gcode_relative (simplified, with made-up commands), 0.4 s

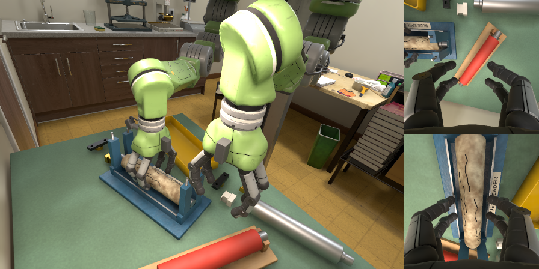R 663 0 925, 0 0 -100, -100 -1 0, 59, tips 19 -38 147, 18 38 147, -18 37 147, -18 -38 147. L 700 217 1045, 0 0 -100, -1 100 0, 57, tips 19 37 147, 18 -37 146, -18 -36 146, -18 36 146. Base. Camera 955 312 1336, -72 -43 -54, -57 81 11

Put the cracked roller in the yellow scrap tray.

T1 G91 G1 X-0.5 Y0.7 Z-9.7 A0.0 B0.0 C0.0 S59.9
T2 G91 G1 X0.0 Y0.0 Z0.0 A0.0 B0.0 C0.0 S56.8
